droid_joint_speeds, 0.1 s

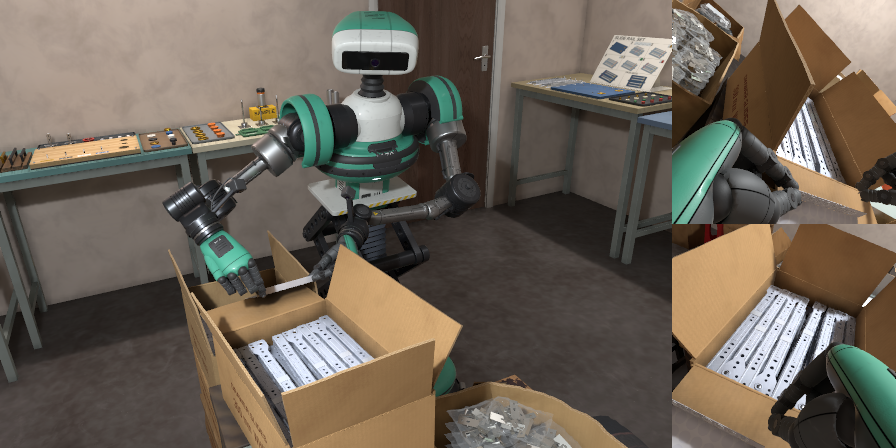R joints 11 60 28 89 86 -82 -9, 475 -495 946, 0 37 -93, 100 8 3, 0, tips 15 42 124, 17 53 125, 7 44 65, -10 42 57, -22 42 52. L joints 57 -11 -82 81 -18 -47 154, 446 -361 924, 15 -97 -21, -98 -18 11, 0, tips 17 -43 124, 18 -52 126, 7 -45 63, -10 -43 56, -22 -42 51. Torso joints 212. Base. Camera 1391 -743 1483, -83 38 -40, 44 90 -5

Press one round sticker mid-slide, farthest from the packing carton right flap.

[1.41, 0.22, -1.60, -0.39, 0.00, 0.00, -0.09, 0.99, 0.000, 0.000, 0.000, 0.000, 0.000, 0.000, 0.000, 0.000, 0.000, 0.000, 0.000, 0.000, 0.000, 0.000, 0.000, 0.00, -0.01, 0.00, 0.00, 0.00, -0.01, 0.00, 1.00, 0.000, 0.000, 0.000, 0.000, 0.000, 0.000, 0.000, 0.000, 0.000, 0.000, 0.000, 0.000, 0.000, 0.000, 0.000, 0.000, 0.000, 0.000, 0.00]
